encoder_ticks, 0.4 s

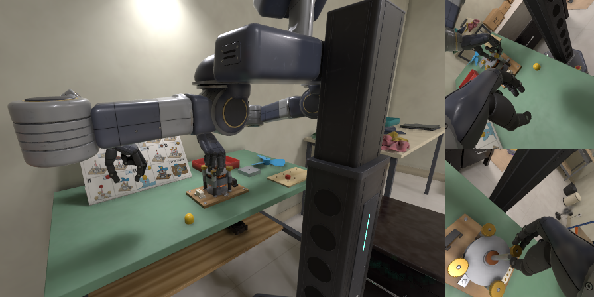R joints -9 78 -78 80 108 -99 -93, 281 103 114, 10 6 -99, -99 -6 -10, 20, tips 15 27 125, 24 62 126, 6 61 126, -10 40 66, -21 39 59. L joints 88 89 -86 89 125 -104 -104, 320 386 152, 1 0 -100, 35 94 0, 40, tips 15 -19 124, 24 -74 125, 7 -74 125, -10 -40 66, -22 -39 59. Torso joints 527. Base. Camera -312 503 388, 78 -58 -26, -60 -80 -2
1951,2934,1156,2962,3272,923,987,20,15,27,125,24,62,126,6,61,126,-10,40,66,-21,39,59,3047,3061,1067,3062,3466,863,868,40,15,-19,124,24,-74,125,7,-74,125,-10,-40,66,-22,-39,59,527,0,0,2048

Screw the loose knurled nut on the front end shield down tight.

2042,2914,1153,3068,3221,1066,1282,3,17,43,121,23,55,124,6,55,123,-10,40,63,-21,39,56,3047,3062,1068,3062,3467,863,869,40,15,-19,124,24,-75,125,7,-75,125,-10,-40,66,-22,-39,59,527,0,0,2048
